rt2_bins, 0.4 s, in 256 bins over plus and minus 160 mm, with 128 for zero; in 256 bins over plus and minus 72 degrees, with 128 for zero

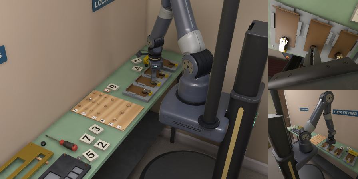R 328 -149 44, -1 0 -100, 54 -84 -1, 6. Base. Camera -260 1253 1008, 37 -74 -57, -89 -46 2

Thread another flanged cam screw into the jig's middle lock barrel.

0 128 128 128 128 129 47 255 128 128 128
